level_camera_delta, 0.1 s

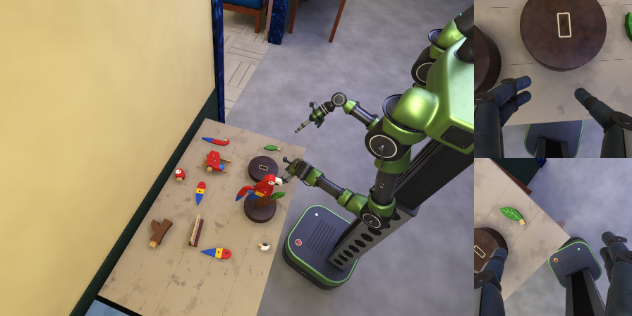R 426 1178 1050, -22 97 12, 88 15 46, 126, tips 0 -75 146, 12 74 147, -12 74 147. L 286 1278 800, -37 91 20, 48 0 88, 60, tips 0 39 145, 12 -38 147, -12 -38 147. Base. Camera 1366, 2 82 58, 100 -2 0

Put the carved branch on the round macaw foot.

R500500500i500500500m500500500 L500502498500501500501t500500500i500500500m500500500 B500500500
